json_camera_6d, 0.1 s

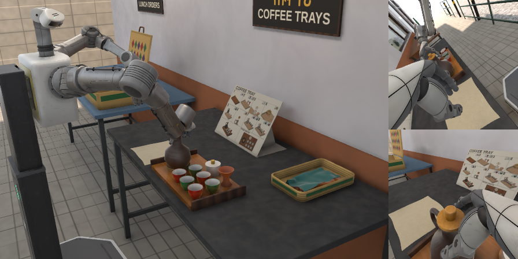R -77 35 1749, -43 67 61, 57 -32 75, 76, tips 11 3 134, 26 96 136, 7 96 136, -11 44 69. L -304 -143 1988, 4 93 36, -42 -31 85, 28, tips 15 -29 134, 25 -73 135, 7 -73 135, -11 -73 131. Base. Camera 828, -4 -93 -36
{"right": {"position": [-0.077, 0.035, 1.749], "rotation": [-0.698, -0.672, 0.246, 0.574, -0.320, 0.753], "gripper": 0.076, "thumb": [0.011, 0.003, 0.134], "index": [0.026, 0.096, 0.136], "middle": [0.007, 0.096, 0.136], "ring": [-0.011, 0.044, 0.069]}, "left": {"position": [-0.304, -0.143, 1.988], "rotation": [-0.908, 0.181, -0.377, -0.417, -0.310, 0.854], "gripper": 0.028, "thumb": [0.015, -0.029, 0.134], "index": [0.025, -0.073, 0.135], "middle": [0.007, -0.073, 0.135], "ring": [-0.011, -0.073, 0.131]}, "base": [0.000, 0.000, 0.000]}

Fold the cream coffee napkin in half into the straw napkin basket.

{"right": {"position": [-0.077, 0.035, 1.749], "rotation": [-0.698, -0.672, 0.246, 0.574, -0.321, 0.753], "gripper": 0.077, "thumb": [0.011, 0.004, 0.134], "index": [0.026, 0.098, 0.136], "middle": [0.007, 0.098, 0.136], "ring": [-0.011, 0.043, 0.071]}, "left": {"position": [-0.305, -0.143, 1.988], "rotation": [-0.908, 0.181, -0.377, -0.417, -0.309, 0.855], "gripper": 0.028, "thumb": [0.015, -0.029, 0.134], "index": [0.025, -0.073, 0.136], "middle": [0.007, -0.074, 0.135], "ring": [-0.011, -0.073, 0.131]}, "base": [0.000, 0.000, 0.000]}
